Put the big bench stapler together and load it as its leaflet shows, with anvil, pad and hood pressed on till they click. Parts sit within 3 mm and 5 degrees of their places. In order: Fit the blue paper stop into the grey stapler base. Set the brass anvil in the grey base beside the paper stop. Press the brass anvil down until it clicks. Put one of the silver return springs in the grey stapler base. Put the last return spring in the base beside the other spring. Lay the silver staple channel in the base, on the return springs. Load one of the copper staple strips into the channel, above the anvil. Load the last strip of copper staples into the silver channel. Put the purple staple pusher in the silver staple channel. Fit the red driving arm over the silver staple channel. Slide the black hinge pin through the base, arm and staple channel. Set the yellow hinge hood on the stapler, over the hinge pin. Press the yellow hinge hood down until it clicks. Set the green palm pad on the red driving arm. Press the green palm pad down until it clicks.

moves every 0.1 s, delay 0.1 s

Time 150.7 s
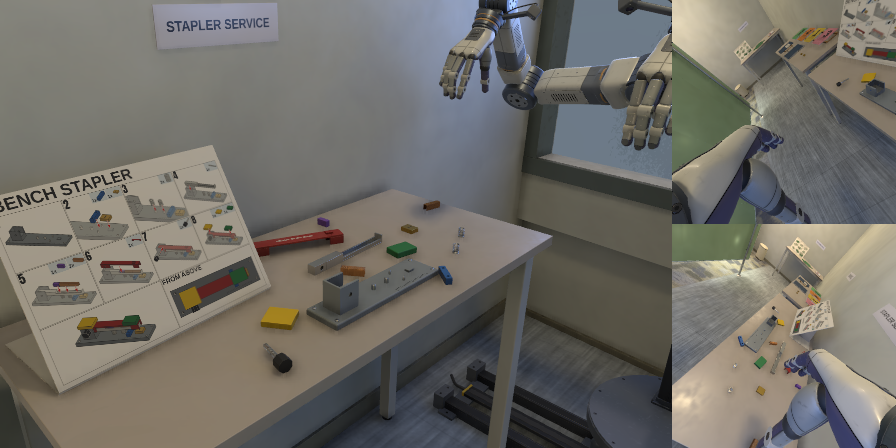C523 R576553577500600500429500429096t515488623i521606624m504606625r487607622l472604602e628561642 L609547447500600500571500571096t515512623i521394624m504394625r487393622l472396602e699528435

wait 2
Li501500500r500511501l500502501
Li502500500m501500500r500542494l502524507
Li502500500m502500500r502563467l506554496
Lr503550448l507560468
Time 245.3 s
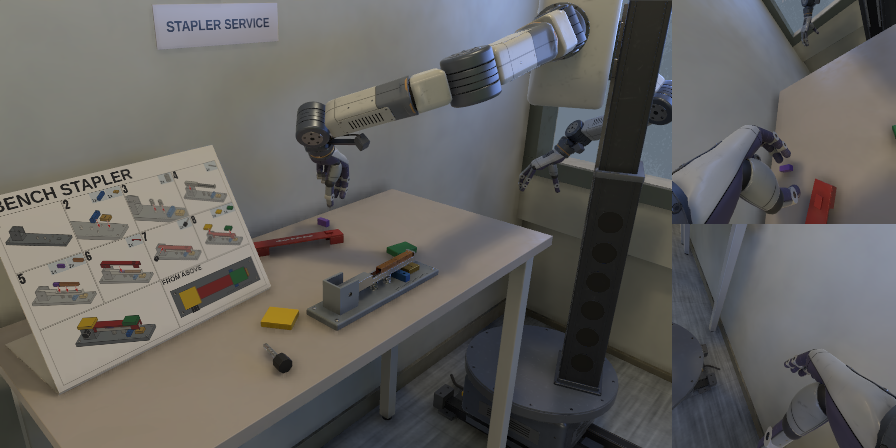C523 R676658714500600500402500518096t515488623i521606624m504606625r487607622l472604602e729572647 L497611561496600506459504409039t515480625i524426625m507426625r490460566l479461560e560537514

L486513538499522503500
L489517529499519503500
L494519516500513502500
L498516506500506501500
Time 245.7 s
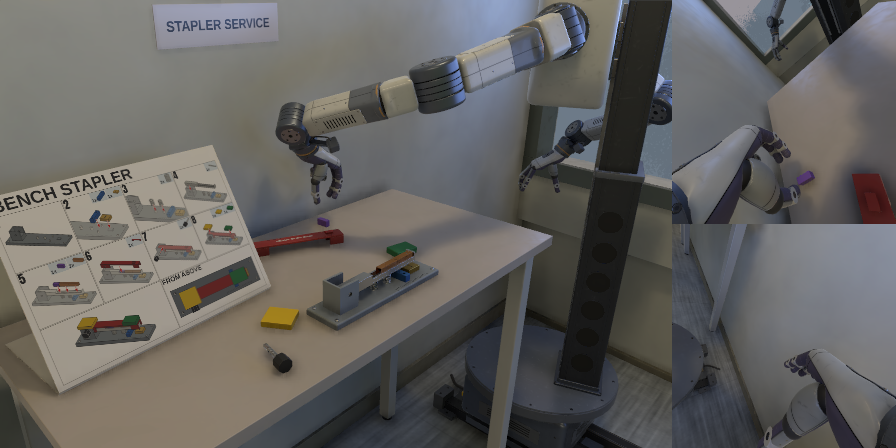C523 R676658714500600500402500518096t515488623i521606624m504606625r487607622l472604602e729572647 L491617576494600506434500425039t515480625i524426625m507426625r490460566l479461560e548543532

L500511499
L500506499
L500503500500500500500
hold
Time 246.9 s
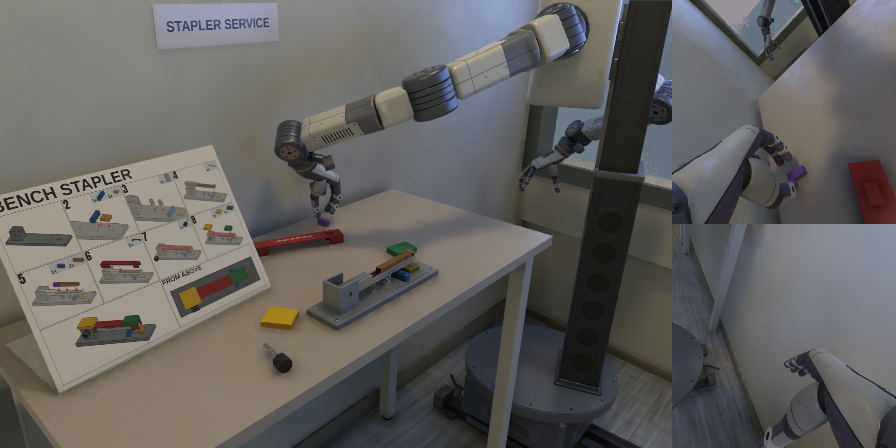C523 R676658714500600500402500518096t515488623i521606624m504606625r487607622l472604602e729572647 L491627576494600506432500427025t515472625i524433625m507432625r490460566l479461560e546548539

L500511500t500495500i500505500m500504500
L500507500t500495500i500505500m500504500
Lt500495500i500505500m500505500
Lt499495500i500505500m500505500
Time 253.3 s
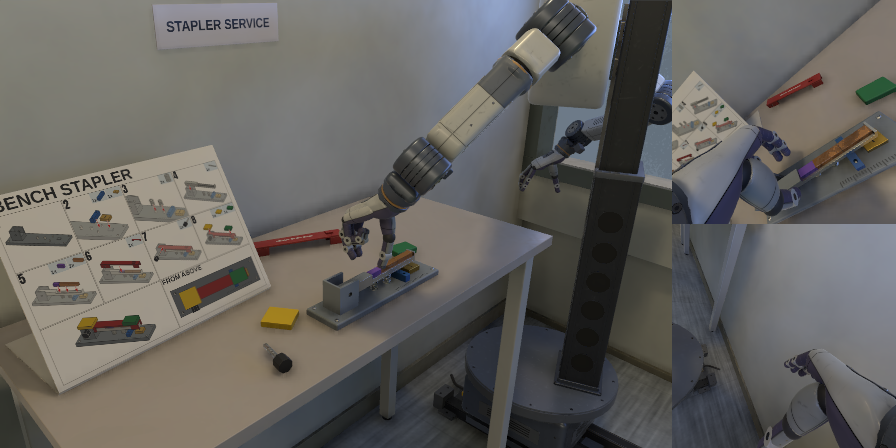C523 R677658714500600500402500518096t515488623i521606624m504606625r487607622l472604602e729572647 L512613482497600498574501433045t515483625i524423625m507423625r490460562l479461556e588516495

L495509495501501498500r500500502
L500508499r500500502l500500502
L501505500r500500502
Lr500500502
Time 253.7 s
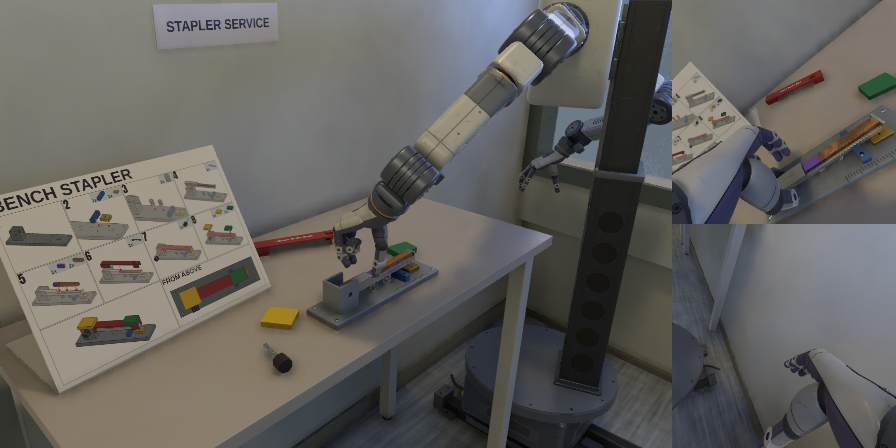C523 R676658714500600500402500518096t515488623i521606624m504606625r487607622l472604602e729572647 L510616480500600500573500432045t515483625i524423625m507423625r490460564l478461558e583522497

hold
hold
hold
hold
L500503500t500494499i499505500m499505500
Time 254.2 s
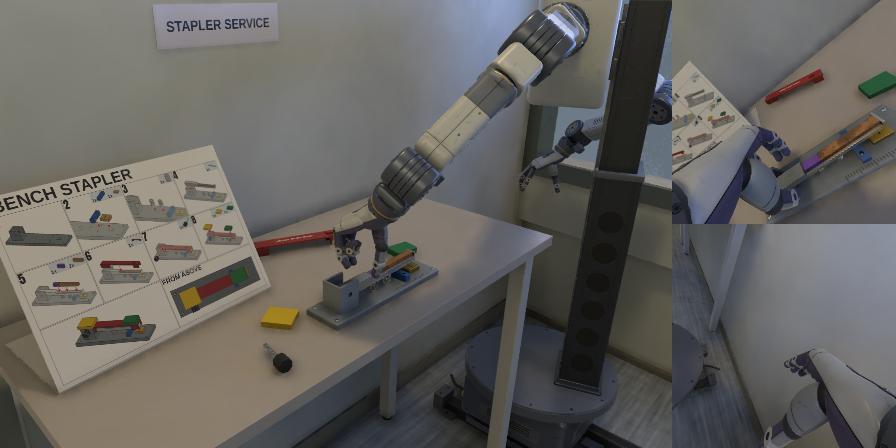C523 R676658714500600500402500518096t515488623i521606624m504606625r487607622l472604602e729572647 L510616480500600500573500432045t515483625i524423625m507423625r490460566l478461559e582523497

L500508500501500500500
L500512500t500495500i500505500m500505500
L500513499t500497500i500505500m500504500
L500511499t500497500i500505500m500504500
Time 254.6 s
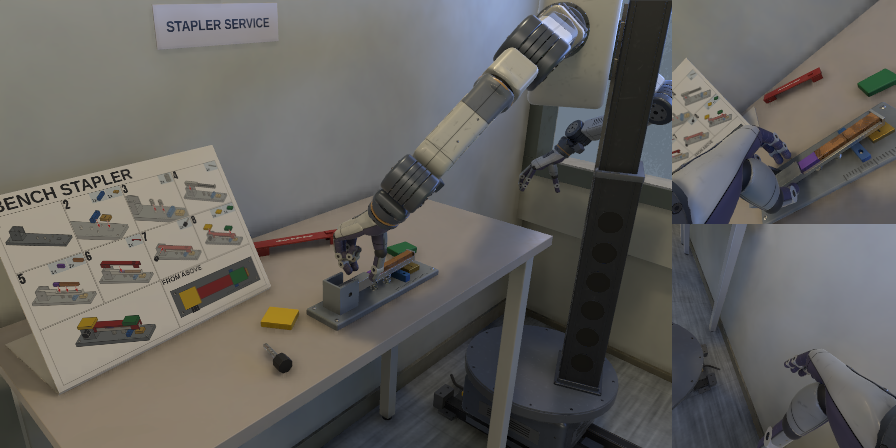C523 R676658714500600500402500518096t515488623i521606624m504606625r487607622l472604602e729572647 L510619480500600501573501432034t515477624i524428625m506428625r490460566l478461559e581525498

L500508500t500496500i500505500m500504500
L500504500i500505500m500504500
L500502500t500497500i500505500m500504500
Lt500496500i500505500m500504500
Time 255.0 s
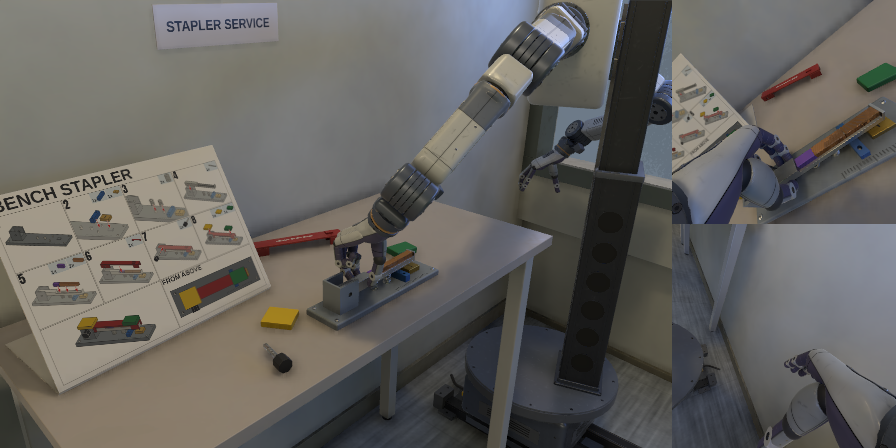C523 R676658714500600500402500518096t515488623i521606624m504606625r487607622l472604602e729572647 L510622480500600500573501432024t515473624i524435625m506433625r490460566l478461559e579527499

Li500501500m500504500
Lt500496500i500499500m500504500
Lt500501500m500505500
Lt500498499i500503499m500501499
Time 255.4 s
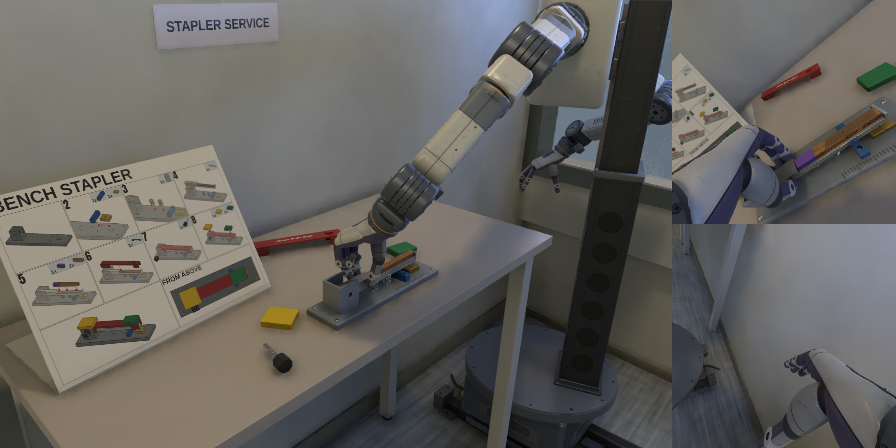C523 R676658714500600500402500518096t515488623i521606624m504606625r487607622l472604602e729572647 L510622480500600500573501432019t515471625i524436626m506437626r490460566l478461559e579527499

Lt500493498i499505499m500502498r500500498l501500499
Lt501488497i499506499m500503498r500500497l501499497
Lt501490498
Lr500500497l501500497
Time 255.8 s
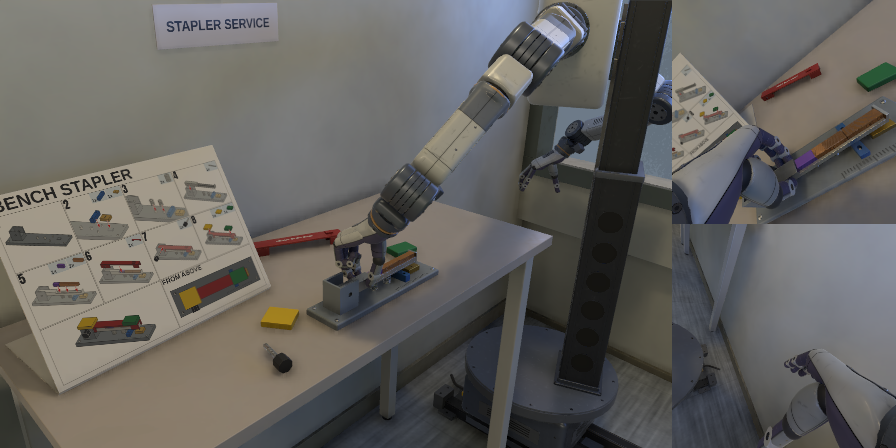C523 R676658714500600500402500518096t515488623i521606624m504606625r487607622l472604602e729572647 L510622480500600500573500432017t515470624i523438625m506438625r490460564l479460557e579527499

Lr500500497l500500498
Ll500500498
L499500500500501500500r500500497l500500498
L496499501500502500500
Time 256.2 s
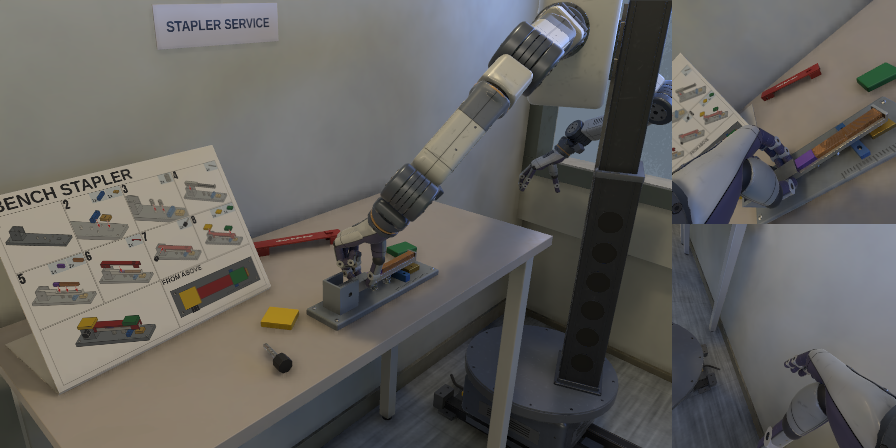C523 R676658714500600500402500518096t515488623i521606624m504606625r487607622l472604602e729572647 L510622480500600500573501432017t515470624i523438625m506438625r490460560l479460554e579527499

L496499502500503500500r500499497l500499498
hold
L499500500
Lr499499499l500499499
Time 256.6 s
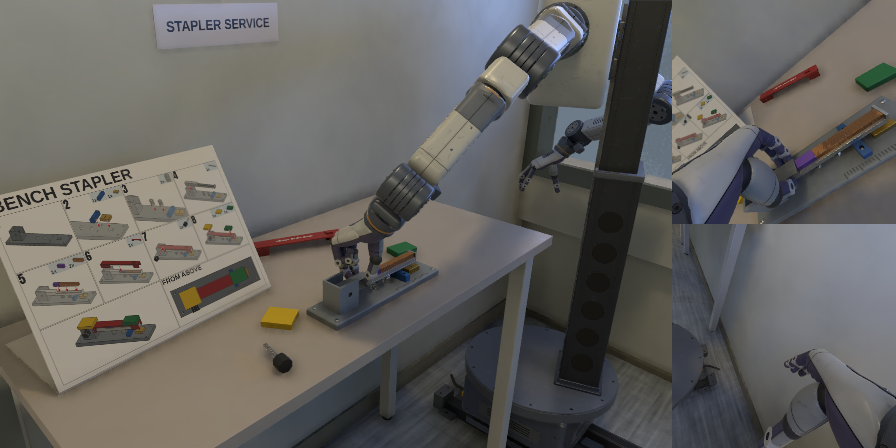C523 R676658714500600500402500518096t515488623i521606624m504606625r487607622l472604602e729572647 L509622481500600500571500430017t515470624i523438626m506437625r491459557l479459552e578529500

hold
hold
Lr500499499
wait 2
Lt500496499i500503499m500502499
L500499500t499500500i500501500m500501500
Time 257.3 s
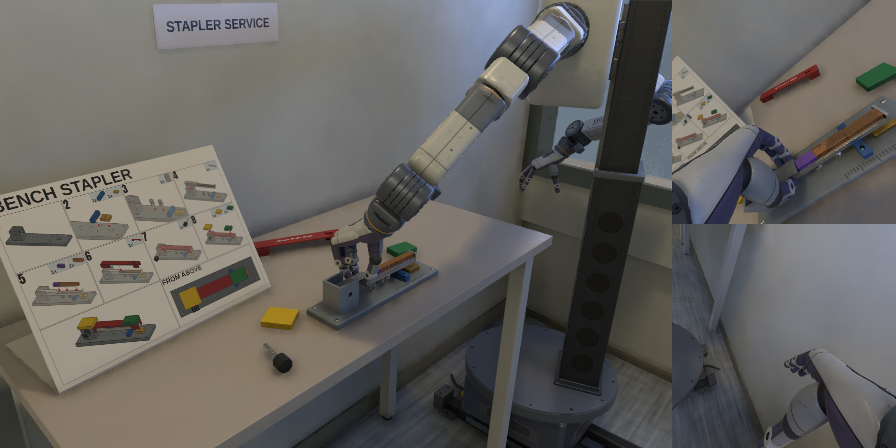C523 R676658714500600500402500518096t515488623i521606624m504606625r487607622l472604602e729572647 L509622481500600500571501430017t515470624i523438626m506437625r490458556l478458551e578529500

Lt500502500i500498500m500498500
L500497500t500504500i500495500m500495500
L500493500t500510500i500488500m500489500r500501502l500501501
L500488500t500520500i500478500m500480500r500503503l500501504
L498481503500501500500t500516500i500482500m500483500r500502506l500501503
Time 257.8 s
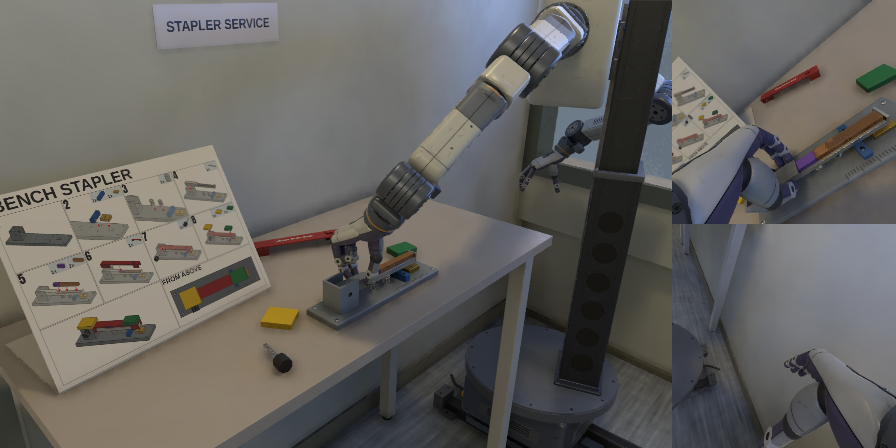C523 R676658714500600500402500518096t515488623i521606624m504606625r487607622l472604602e729572647 L509621481500600500571501430028t515475624i524432626m507432625r490458557l478459551e579528499

L495477510500503500500r500501504l501501505
L488477522500505500500i500498500r500500503l501501504
L481483533500507500500r500500502l501501504
L476490542500508500500r500500502l500500502
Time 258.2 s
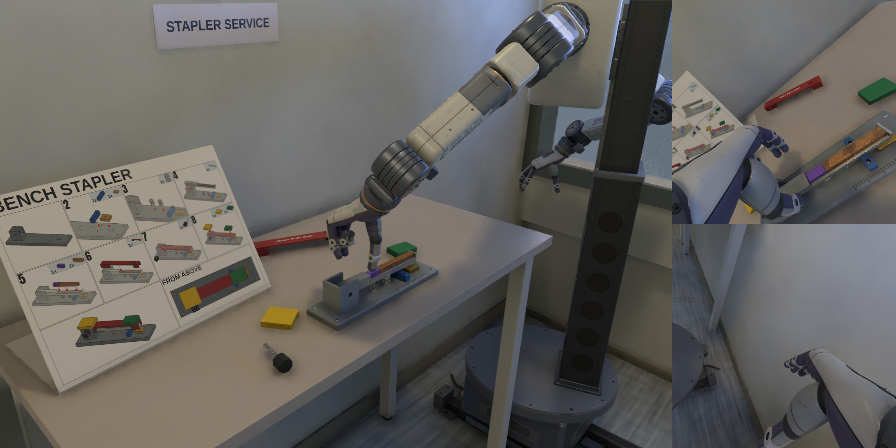C523 R676658714500600500402500518096t515488623i521606624m504606625r487607622l472604602e729572647 L507613485500600500569500427061t515491624i524415626m507415625r490460562l479460557e582523497

L474496545501508500500r500500502
L474498547501508500500r500500502l500500501
L474499546500508500500
L474500547500508500500
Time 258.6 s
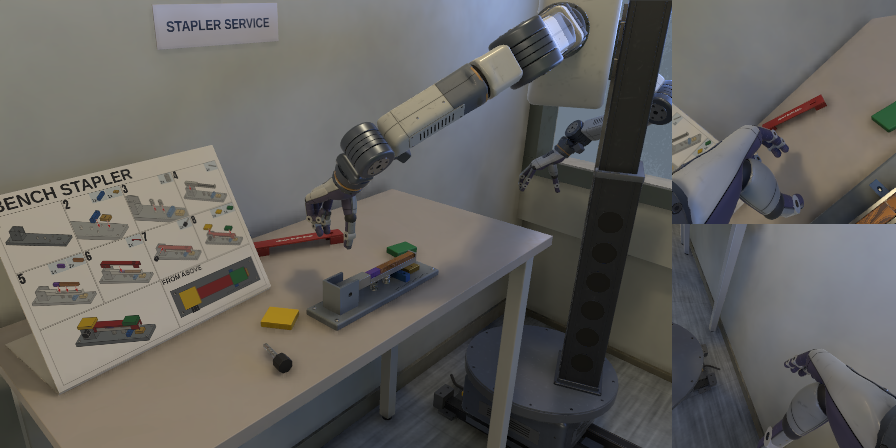C523 R676658714500600500402500518096t515488623i521606624m504606625r487607622l472604602e729572647 L497610503500600501560501420061t515491624i524415626m507415625r490460565l478461559e578525499

L474500547501508500500
L474500546501508500500
L474501545500508501500e474511520
L475504544500508501500
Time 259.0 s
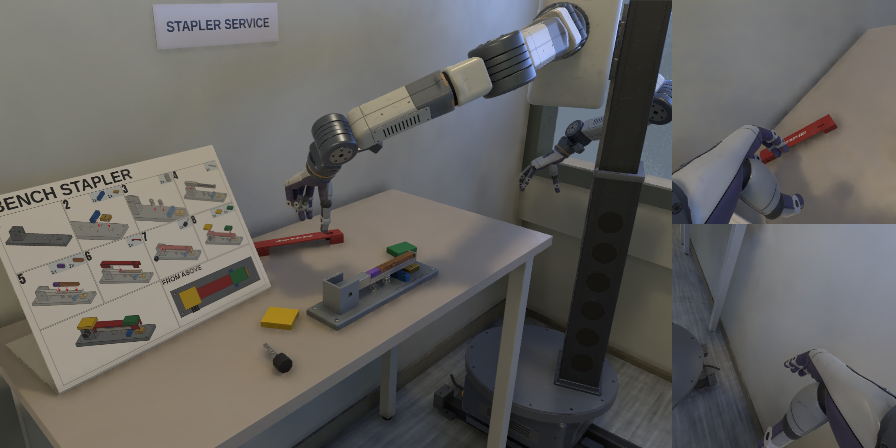C523 R676658714500600500402500518096t515488623i521606624m504606625r487607622l472604602e729572647 L486610522500600501550501414061t515491624i524415626m507415625r490460565l478461560e569531505

L476507542500508501500
L481514534500506500500
L486518525500505500500
L493518513500503500500
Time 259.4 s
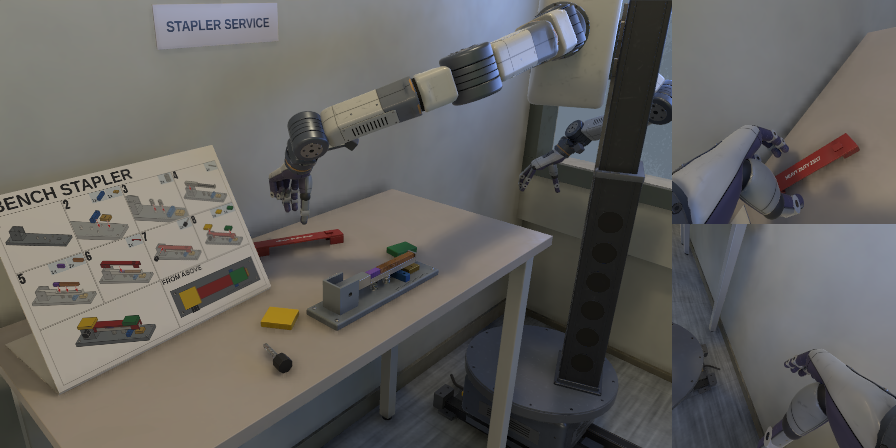C523 R676658714500600500402500518096t515488623i521606624m504606625r487607622l472604602e729572647 L476613539500600501541501409061t515491624i524415626m507415625r490460565l478461560e559536516

L498515504
L500510500
L500506500
hold
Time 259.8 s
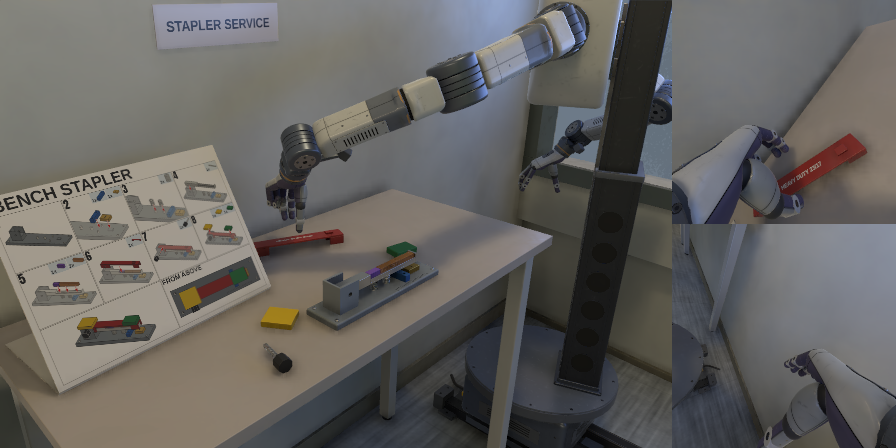C523 R676658714500600500402500518096t515488623i521606624m504606625r487607622l472604602e729572647 L475619542500600501538501408061t515491624i524415626m507415625r490460565l478461560e555541521

L500501500500501500500
hold
hold
L500504500t500495500i500504500m500505500
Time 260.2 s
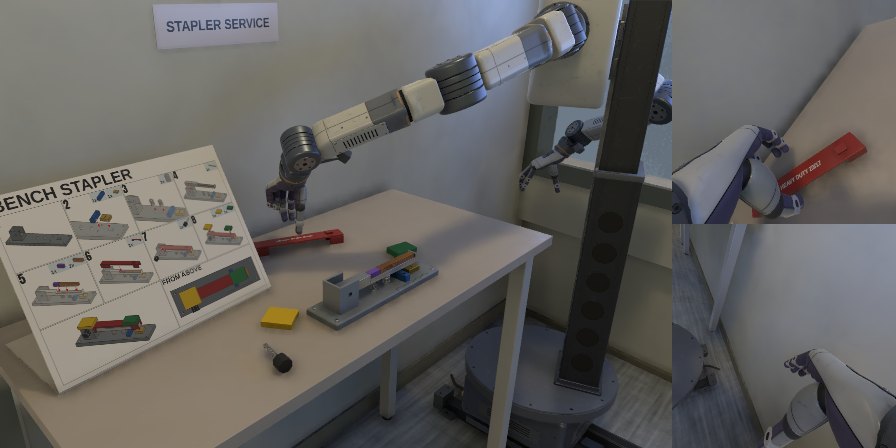C523 R676658714500600500402500518096t515488623i521606624m504606625r487607622l472604602e729572647 L475620542500600501538501407061t515491624i524415626m507415625r490460565l478461560e555541521

L501508500
L501514500501500501500i500504500m500505500
L501517499t500496500i500504500m500505500
L500517500t500496500i500505500m500505500
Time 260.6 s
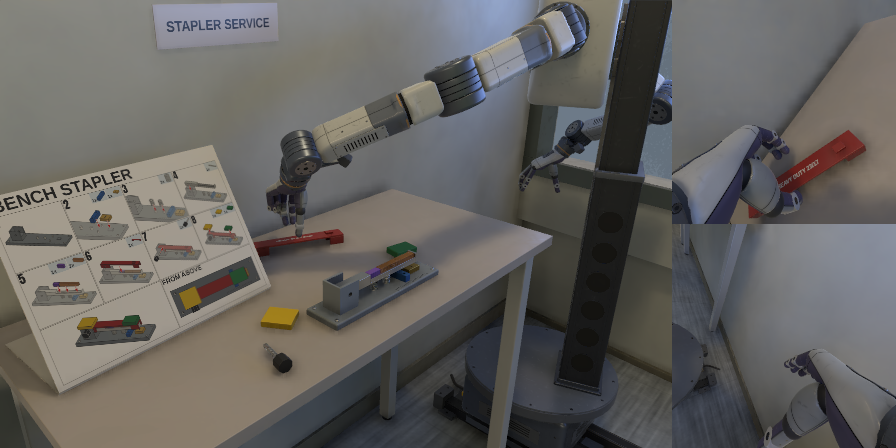C523 R676658714500600500402500518096t515488623i521606624m504606625r487607622l472604602e729572647 L475623542499600502538502407053t515487624i524419626m507420625r490460565l478461560e555543523

L500514500t500496500i500505500m500505500
L500510500t500496500i500506500m500505500
L500507500t500496500i500506500m500505500
Lt500496500i500506500m500505500
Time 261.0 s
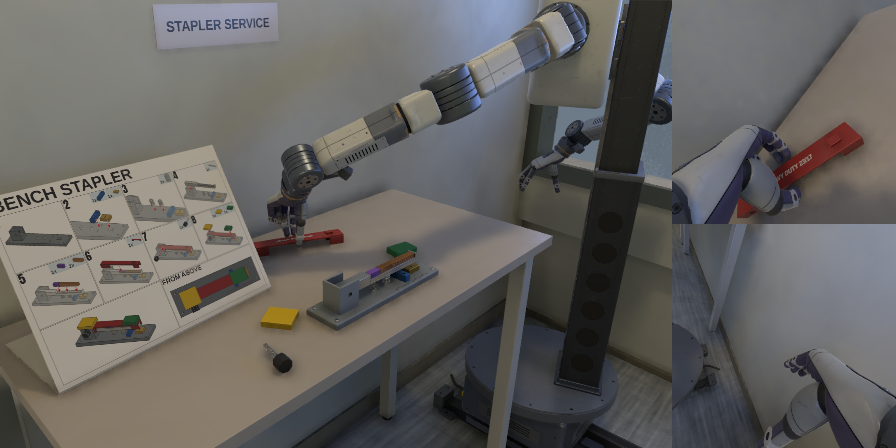C523 R676658714500600500402500518096t515488623i521606624m504606625r487607622l472604602e729572647 L475629542499600502537503407042t515483624i524425626m507426625r490460565l478461560e554547526

Lt500496500i500507500m500505500
Lt500495500i500507500m500505500
Lt500495500i500507499m500499500
Lt500497499i500503499m500501500
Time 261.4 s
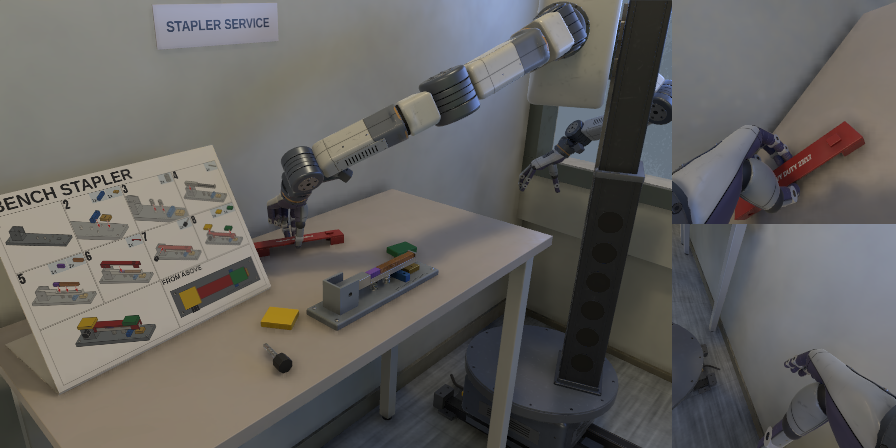C523 R676658714500600500402500518096t515488623i521606624m504606625r487607622l472604602e729572647 L475629542499600502537503407031t515478625i524433626m507432625r490460565l478461560e553547526

Lt501488497i499507498m500505498r500499499l501500498
Lt501480495i498510497m499509497r500500497
Lt502478494i498512496m499509496l501500497
Lt502478494i498513496m499510497r500500497
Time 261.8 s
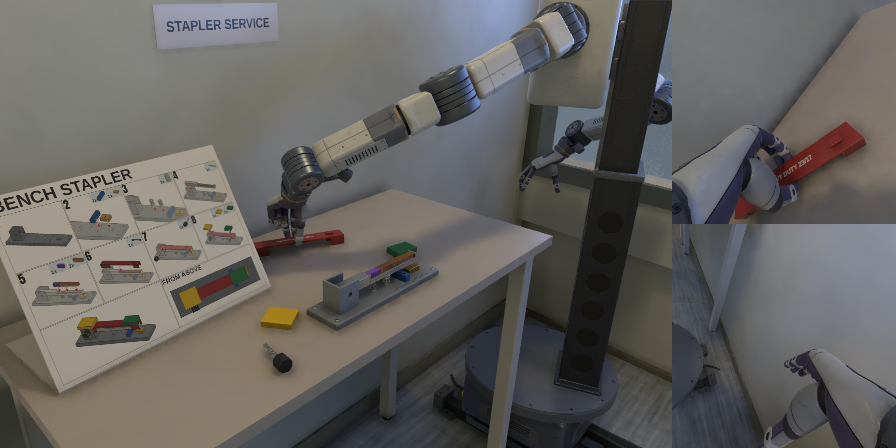C523 R676658714500600500402500518096t515488623i521606624m504606625r487607622l472604602e729572647 L475629542499600502538503407028t515477624i524434626m506433625r490460564l479461558e553547526

Lr500500497l501500497
Lr500500497
L500497500r500500497l500500498
L500492500r500499497l500500498
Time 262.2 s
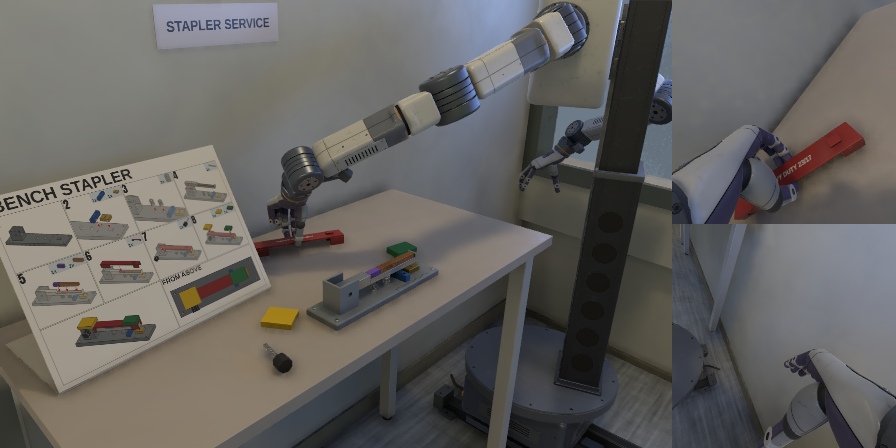C523 R676658714500600500402500518096t515488623i521606624m504606625r487607622l472604602e729572647 L475629542499600502537503407027t515476624i523434625m506434625r490460560l480461555e553547526

L502484497500499500500
L505477493500497499500l500499498
L511473485501495499500r499499498
L518472477502494499500
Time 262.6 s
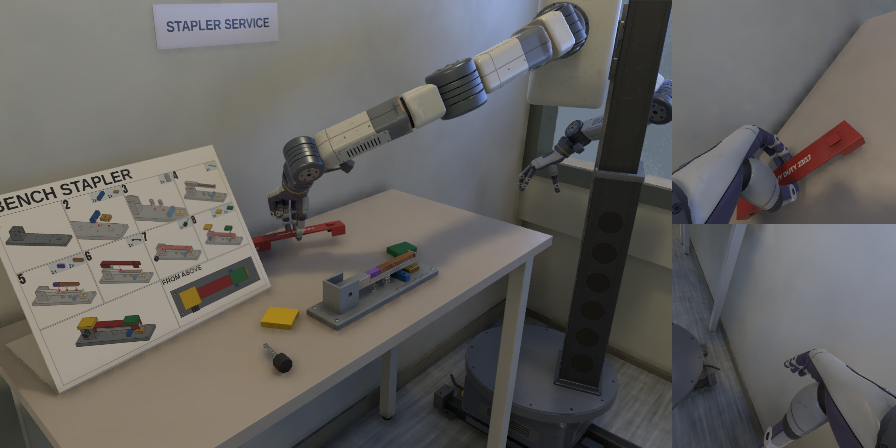C523 R676658714500600500402500518096t515488623i521606624m504606625r487607622l472604602e729572647 L476623540500600502540502408027t515476624i523434625m506434625r490459558l479460552e556543522

L525474469502493499500
L529478464502493498500r500498499l500499499
L530481461502492498500
L530483461501492498500
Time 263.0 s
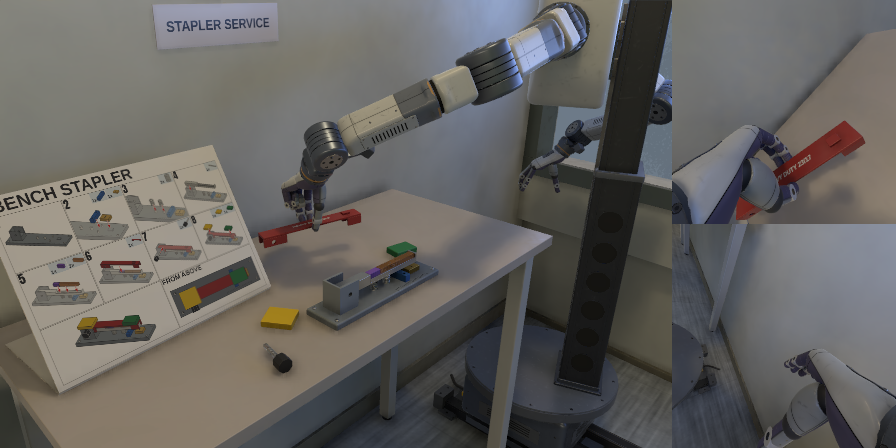C523 R676658714500600500402500518096t515488623i521606624m504606625r487607622l472604602e729572647 L486613527501600505549504413027t515476624i523434625m506434625r490458556l478459551e567534508

L531484461501492498500
L531484461502493497500
L532484460502492497500
L531484460501492498500
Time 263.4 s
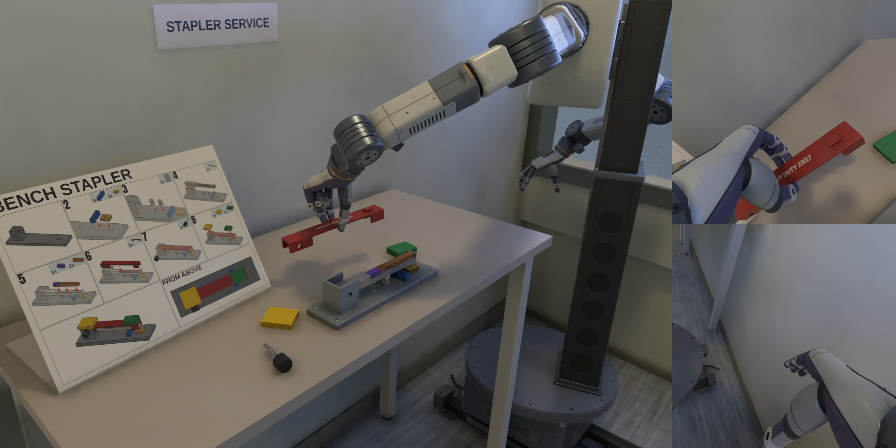C523 R676658714500600500402500518096t515488623i521606624m504606625r487607622l472604602e729572647 L499607511503600507558504419027t515476624i523434625m506434625r490457556l478459551e578524499

L530486461501492498500e524482489
L530489462501493497500e522486492
L527495466501494498500
L522503471501495498500
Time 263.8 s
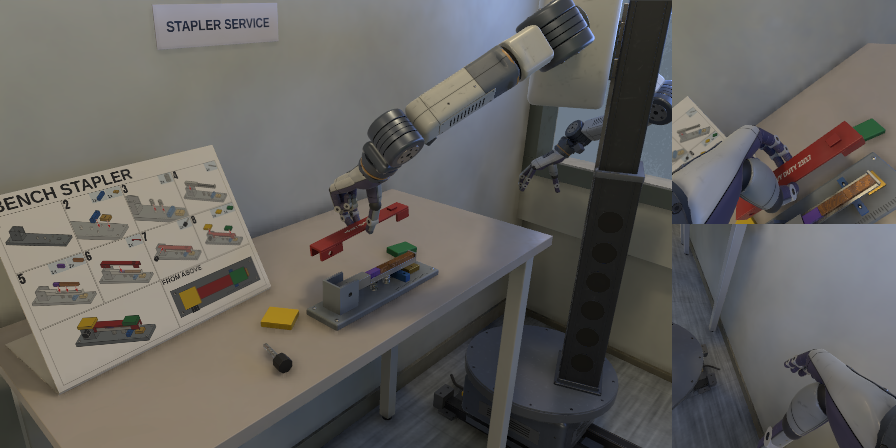C523 R676658714500600500402500518096t515488623i521606624m504606625r487607622l472604602e729572647 L512602495505599509567503426027t515476624i523434625m506434625r490457556l478459551e588517495

L515509481501496498500
L507512490500497499500
L503512497
L501508500
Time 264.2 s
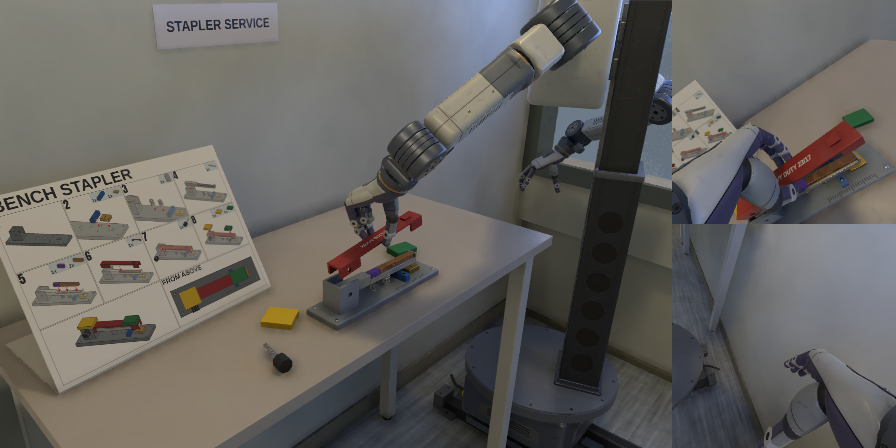C523 R676658714500600500402500518096t515488623i521606624m504606625r487607622l472604602e729572647 L517606488506599510571503430027t515476624i523434625m506434625r490457556l478459551e590516494

L500503500
hold
hold
hold
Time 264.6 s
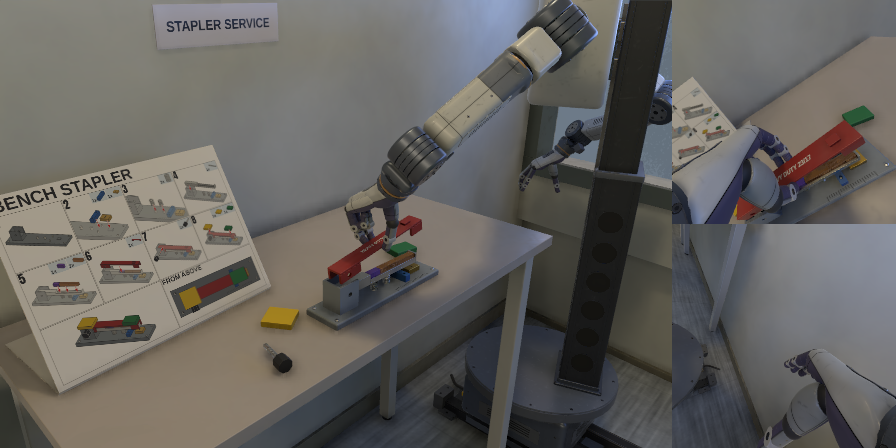C523 R676658714500600500402500518096t515488623i521606624m504606625r487607622l472604602e729572647 L517607488506599510571502430027t515476624i523434625m506434625r490457556l478459551e589517494

hold
hold
L501500501499500500500
L501503502498500501500
